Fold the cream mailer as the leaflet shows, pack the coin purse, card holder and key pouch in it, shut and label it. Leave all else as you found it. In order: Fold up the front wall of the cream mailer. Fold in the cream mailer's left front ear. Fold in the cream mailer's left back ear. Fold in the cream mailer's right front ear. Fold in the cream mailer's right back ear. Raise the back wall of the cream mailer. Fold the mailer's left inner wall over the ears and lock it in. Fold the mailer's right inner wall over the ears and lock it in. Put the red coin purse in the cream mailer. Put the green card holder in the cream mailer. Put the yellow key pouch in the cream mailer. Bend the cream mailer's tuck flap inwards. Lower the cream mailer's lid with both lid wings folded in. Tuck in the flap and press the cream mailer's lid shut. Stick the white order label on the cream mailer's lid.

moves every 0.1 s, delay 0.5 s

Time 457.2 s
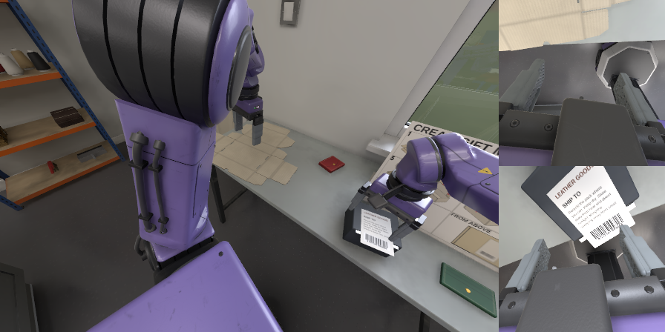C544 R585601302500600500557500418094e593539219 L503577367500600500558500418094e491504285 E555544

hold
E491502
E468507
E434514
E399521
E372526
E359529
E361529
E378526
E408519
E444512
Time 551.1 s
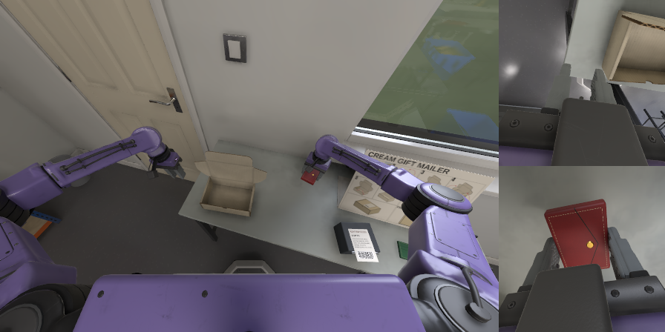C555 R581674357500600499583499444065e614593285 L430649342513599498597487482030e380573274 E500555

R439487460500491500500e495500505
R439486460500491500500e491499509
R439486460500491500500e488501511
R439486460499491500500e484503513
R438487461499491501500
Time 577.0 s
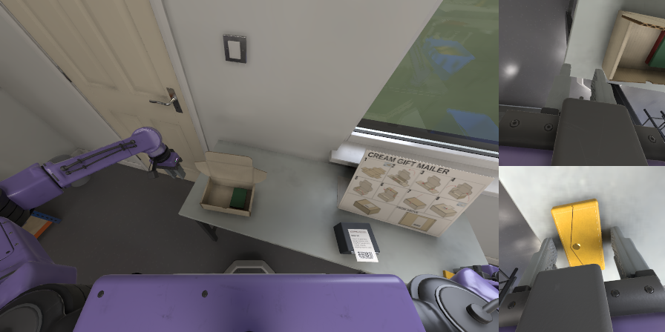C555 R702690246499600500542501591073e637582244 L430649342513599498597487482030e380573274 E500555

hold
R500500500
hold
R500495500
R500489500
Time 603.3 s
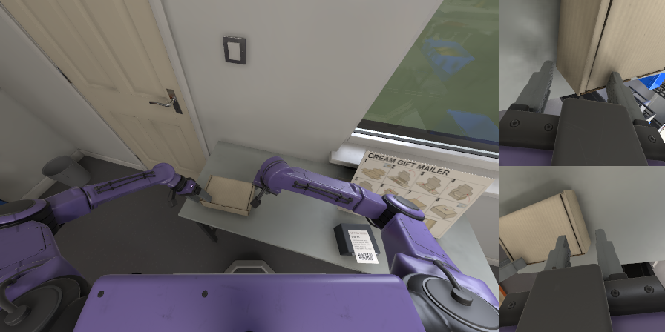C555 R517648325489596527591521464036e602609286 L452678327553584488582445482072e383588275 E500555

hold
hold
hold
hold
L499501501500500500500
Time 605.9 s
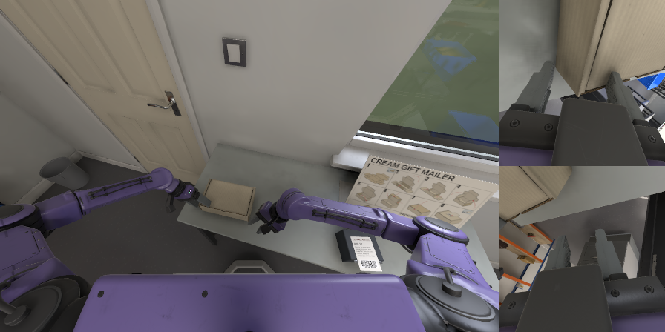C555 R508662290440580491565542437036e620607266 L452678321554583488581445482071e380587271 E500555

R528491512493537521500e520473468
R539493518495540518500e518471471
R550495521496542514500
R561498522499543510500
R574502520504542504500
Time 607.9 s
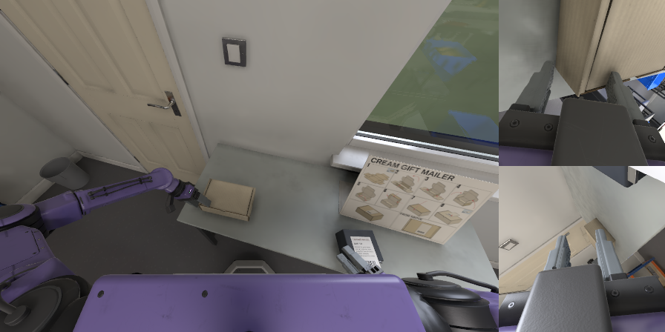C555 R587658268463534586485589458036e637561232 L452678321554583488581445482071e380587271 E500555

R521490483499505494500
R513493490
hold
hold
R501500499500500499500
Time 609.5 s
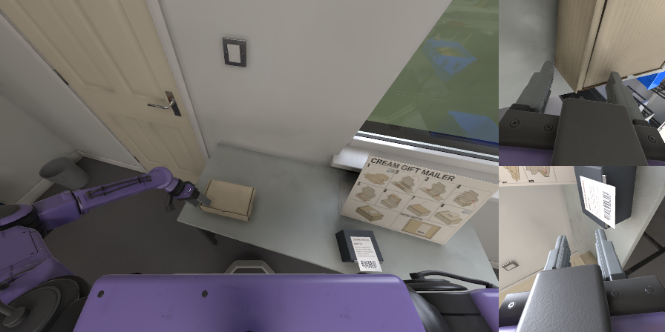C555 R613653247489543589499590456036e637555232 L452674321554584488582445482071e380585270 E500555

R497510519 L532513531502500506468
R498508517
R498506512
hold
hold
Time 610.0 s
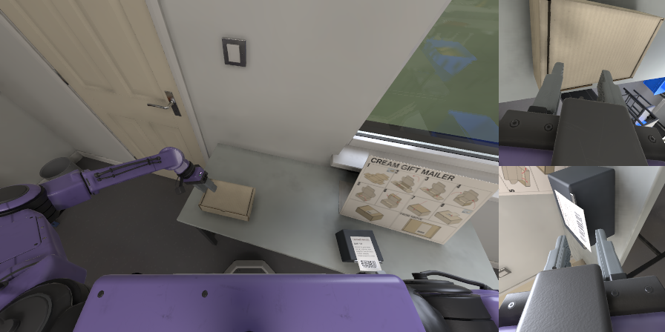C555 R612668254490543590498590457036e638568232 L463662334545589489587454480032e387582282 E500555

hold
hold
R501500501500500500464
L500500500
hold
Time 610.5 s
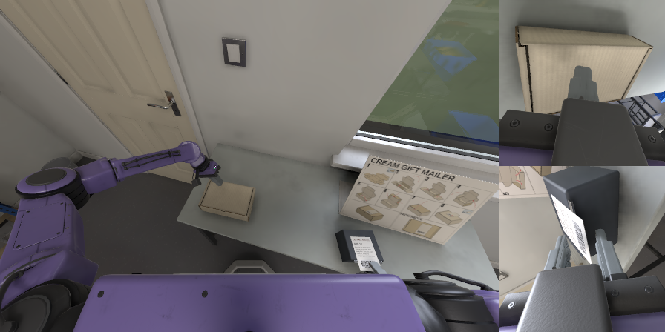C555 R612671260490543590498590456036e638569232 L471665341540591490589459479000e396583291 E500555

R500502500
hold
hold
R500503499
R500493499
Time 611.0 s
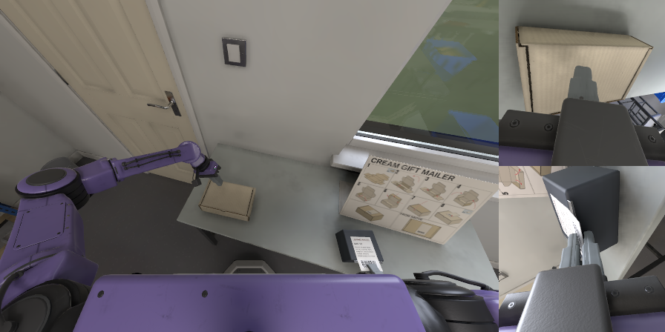C555 R612670260490542590499591458003e638569233 L472665342540591491589459479000e396583291 E500555

R500480504
R500464512e495452501
R499450514e491441502
R495441508e487436505
R493447500e486445503 Le500503499
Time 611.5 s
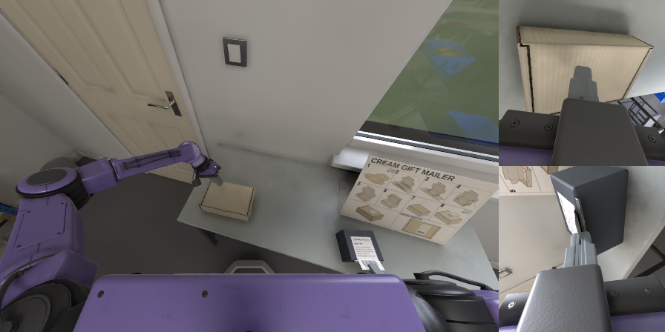C555 R612669260490540591499592460000e639569233 L472665342540591491589459479000e397583291 E500555

R494463497
hold
hold
hold
hold
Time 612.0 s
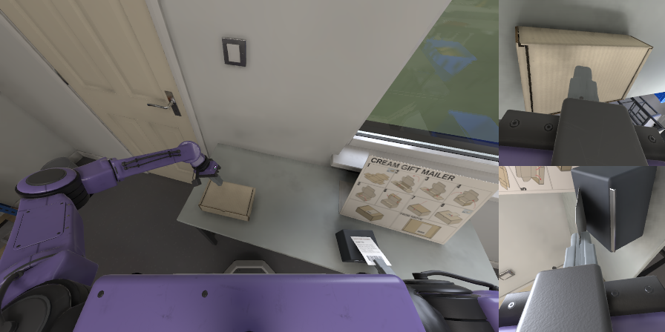C555 R611655263490544589498590456000e635549233 L471665341540591491589459479000e396583291 E500555

hold
hold
hold
R501499498 L500500500
hold
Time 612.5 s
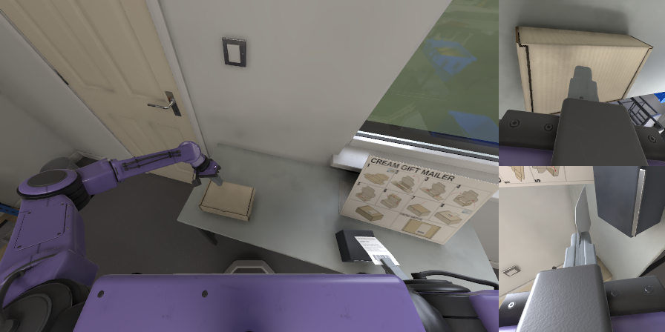C555 R610648262490544589498590456000e633544233 L471665342540591491589459479000e396584290 E500555

hold
hold
hold
R489504483
R478509465500501500500
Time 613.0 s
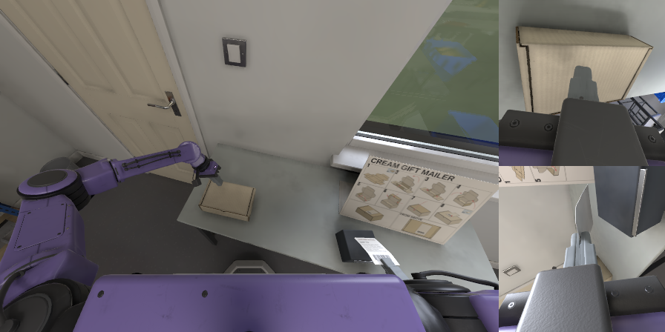C555 R610648262490543590498590456000e633545233 L471665341540591491589459479000e396584290 E500555

R468514449501502500500
R462515443
R456515446
R450513452501501500500
R441508466
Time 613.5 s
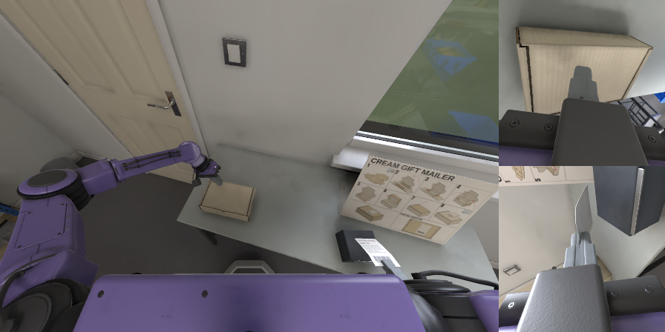C555 R609648260490543590498590456000e633545233 L471665341540591491589459479000e396584290 E500555

R434504479500502500500
R429500489e491571500
R427498495500502500500e485572496
R427496496
R427496497501501500500
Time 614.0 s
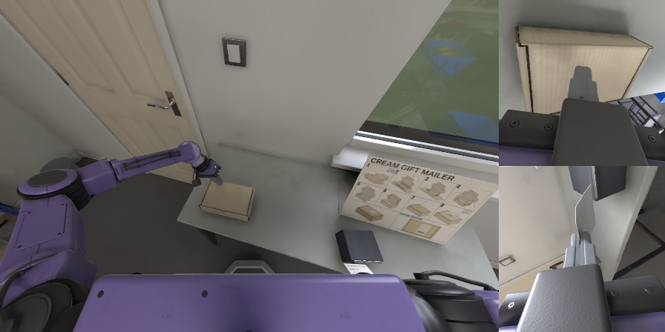C555 R594653241492542590497591458000e638564230 L471665342540591491589459479000e396584290 E500555

R430496498501501500500
R448497499
R468498499
hold
hold
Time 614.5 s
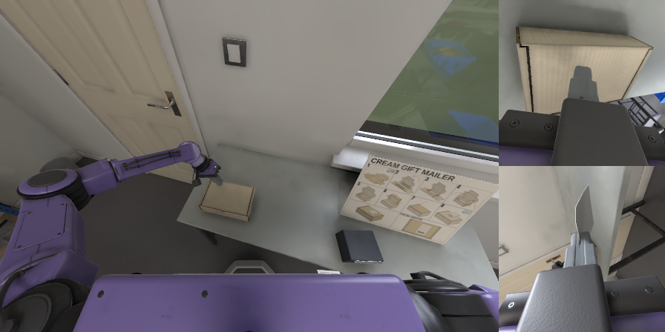C555 R568653237494541591496591458000e635592230 L471665341540591491589459479000e396584290 E500555

hold
hold
hold
R498509520500501500500
R496519540501502500500
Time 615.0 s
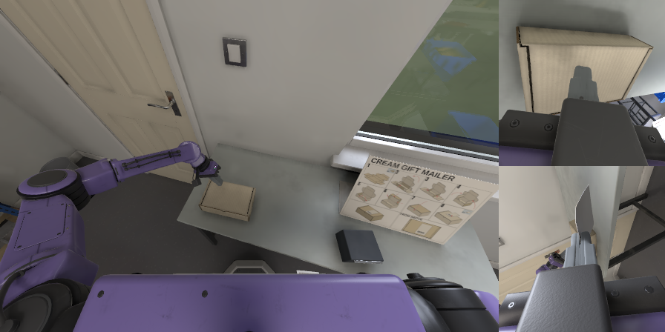C555 R552653236495541591496591459000e626609225 L471665342540591491589459479000e396584290 E500555

R492524560502504500500
R489523569502504500500
R484514572502504499500e491513532
R480505572502503499500
R476496571502503500500
R474491570501503500500
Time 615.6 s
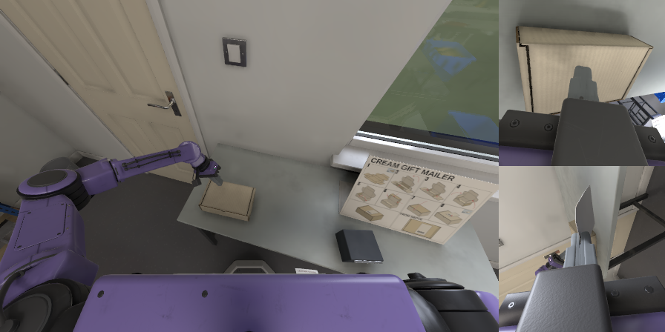C555 R552655240496541591496591459000e626610228 L471665342540591491589459479000e396584291 E500555

R470488569501503500500
R467487567501503500500
R462487564501503500500
R457487561502503500500e463524533
R452488558e456525531
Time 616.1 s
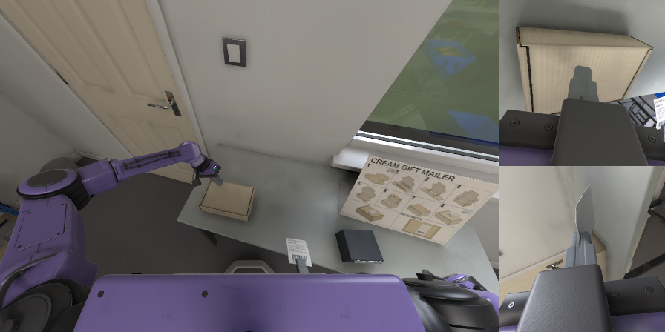C555 R546660266501538593495593462000e622616240 L471665342540591491589459479000e396584290 E500555

R447489554501502500500
R443490550501502500500
R440492546501502500500
R436495540
R433498534e432515521
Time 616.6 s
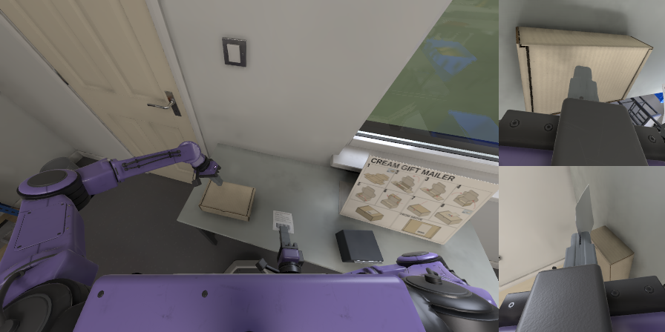C555 R532655294505536593493593465000e609625256 L471665341540591491589459479000e396584290 E500555

R429501528e430512517
R429503524e430507513
R435504518e436503510
R446503514
R464502508
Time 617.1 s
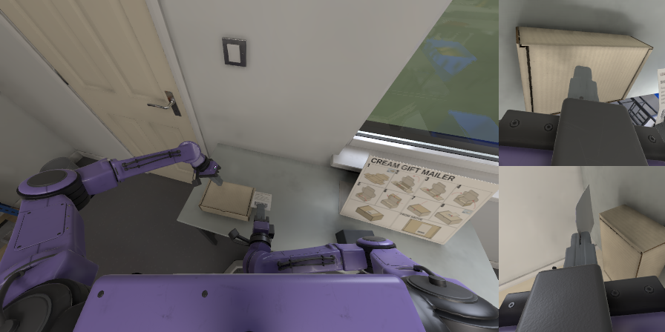C555 R513653311508534594493594466000e592631264 L471665341540591491589459479000e396584290 E500555

hold
hold
hold
hold
hold
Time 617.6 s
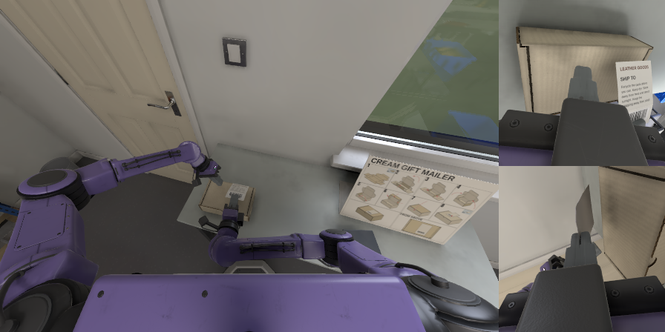C555 R487653321509534594492594466000e565634270 L471665341540591491589459479000e396584290 E500555

R500510500500501500500
R500519500500502500500 L503501499
R499526498 L518504495500501501500
R499527496 L535508491
R498527493501501500500 L539513490
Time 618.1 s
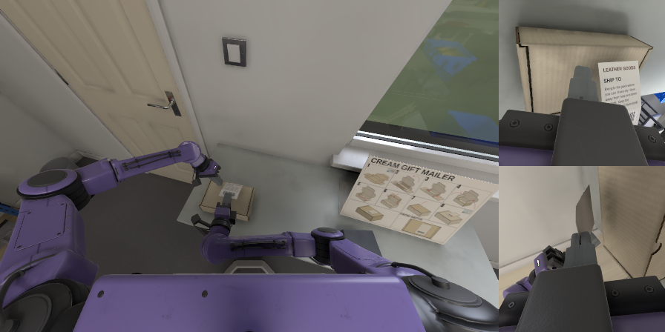C555 R483653321508534594492594466000e563634271 L471665342540591491589459479000e396584290 E500555

R499527492 L533517492
R499525492502500500500e494504491 L519519495e513512506
R498522493503500499500 L509518498
R498515495 L503513499
hold
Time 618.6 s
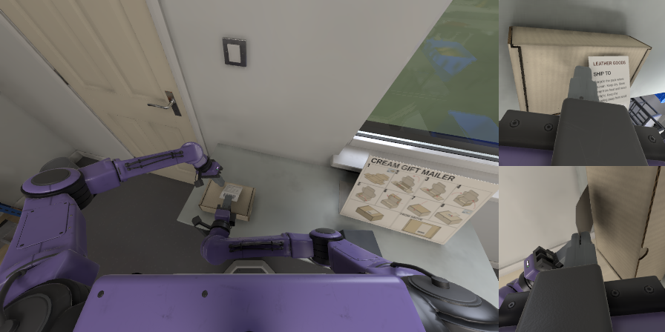C555 R483660321510534594492594467000e562634270 L475666341539591490589459479000e398584292 E500555

R499504498
hold
hold
hold
R500500501500500500500
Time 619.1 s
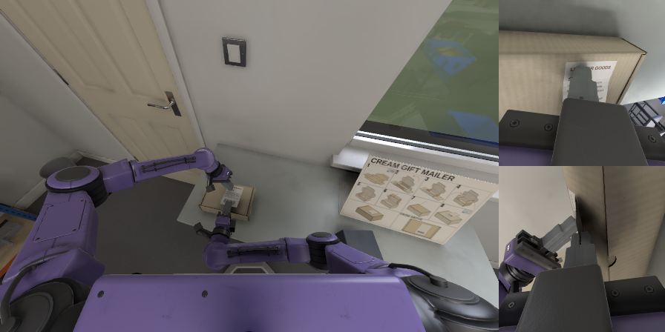C555 R483669319511531594492595469000e559635268 L483672339539592490589460478000e403587295 E500555

hold
hold
hold
R500500501500500500510
hold
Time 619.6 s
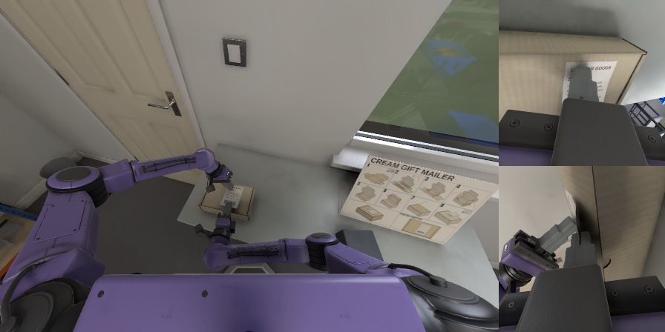C555 R482670319511531595493595470000e559636267 L483672339539592491589460478000e403587295 E500555

hold
R500499496
R499497491
R498495486
R499493485499499500500
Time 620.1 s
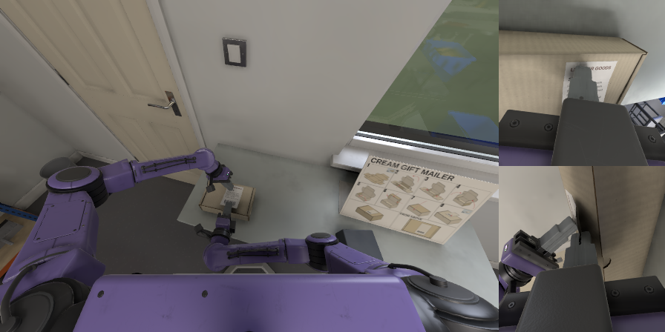C555 R483670319511530595493595470010e559635268 L483672339539592491589460478000e403587295 E500555

R501489486496496502500
R505483490492492505500
R511483502487491507500
R515486517484491508490e539492515
R517494535482494507500e535489518
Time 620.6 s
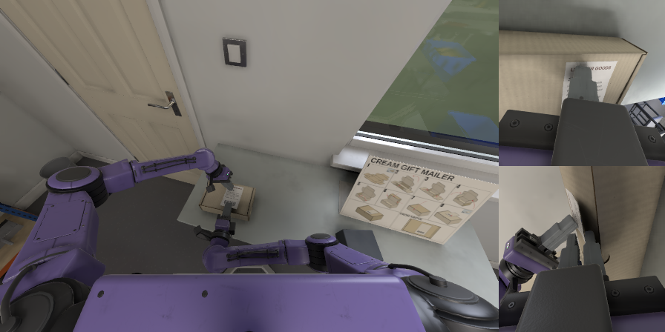C555 R482669317510530595493595470010e559636267 L483672339539592491589460478000e403587295 E500555

R517502548482496506500e529488518
R515508552483498505500e520488516
R512514548486499504500
R509518535490500503500
R505522520
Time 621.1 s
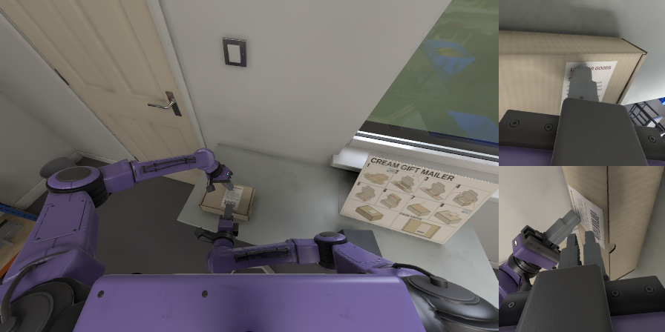C555 R485664315500543590490590458010e570634270 L483672339539592491589460478000e403587295 E500555

R501519502497500501500
R497513488
R495507477e497506491
R493504472e496507490
R493504469e495507489
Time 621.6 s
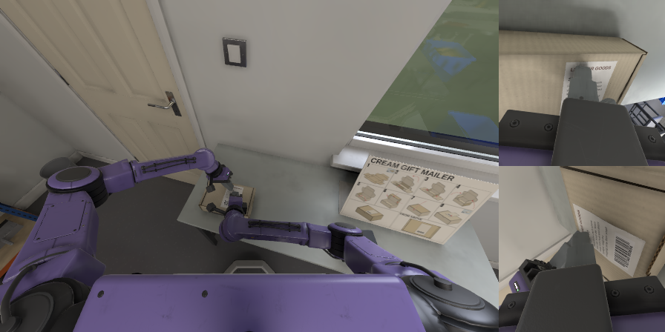C555 R490667331495559581486580441000e575631275 L483672339539592491589460478000e403587295 E500555

R492504467e495507490
R492503467e494506490
R492502467e494506491 L501505501
R495487472498500500500e496503495 L500491501
R499467479497500500500e499499502 L497473502500500500540
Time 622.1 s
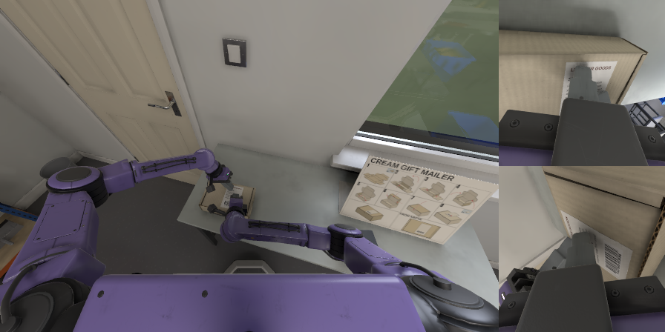C555 R489671328495559580486579441000e575632273 L483672339539592491589460478000e403588295 E500555

R512455490492500500500e510494508 L490457504500500500540
R526456497486500499500e521490512 L481447505500500500540
R539465503480500498500e530488512 L471447506500501500540
R546473507477500498540e535486511 L465450508
R549479510476500498540e536484509 L470463507
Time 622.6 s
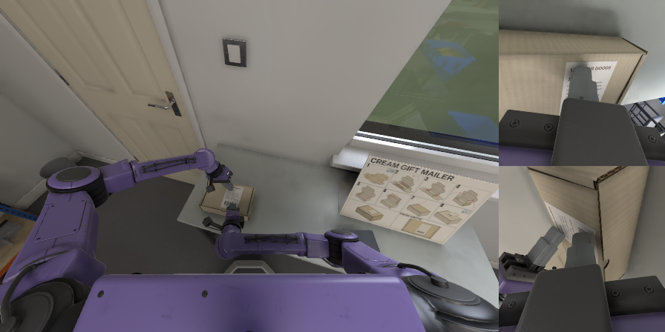C555 R486670315495560580486579440000e573634269 L483671339539592490589460478000e403587295 E500555

R550481510475500498540e536483508 L480477505
R550483510475500498531e534482508
R550482509475500498500e532481508
R539486507480500498500
R525491505
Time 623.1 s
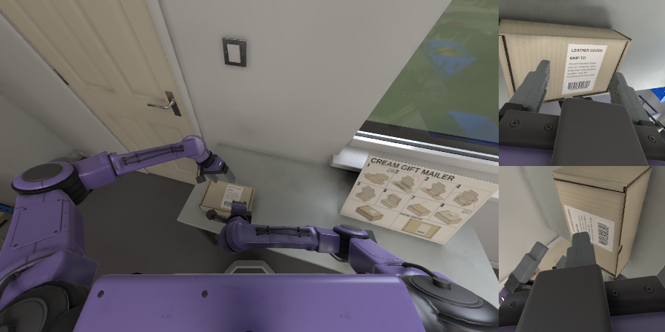C555 R495657314495572569487568428009e580631273 L476655341539592491589460478081e396579292 E500555

hold
hold
R501499500
hold
hold
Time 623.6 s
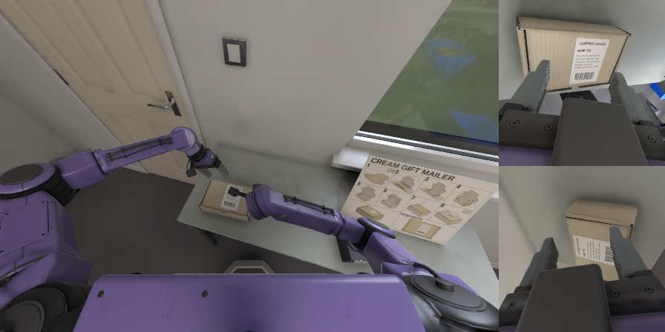C555 R513650317497590543488543410070e592625275 L471649342539592490589460478081e393576289 E500555

hold
hold
hold
hold
hold
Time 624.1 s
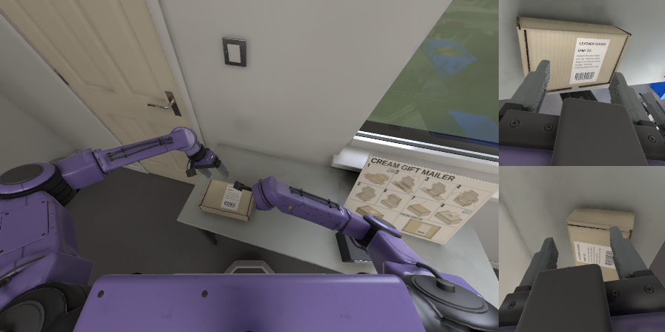C555 R516649318498592539488538408070e594623276 L471649342539592490589460478081e393576289 E500555

hold
hold
hold
hold
hold
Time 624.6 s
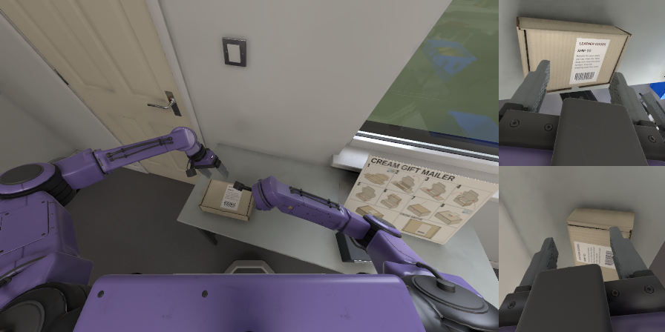C555 R516649318498592539488538408070e594623276 L471649342539592490589460478081e393576289 E500555

done
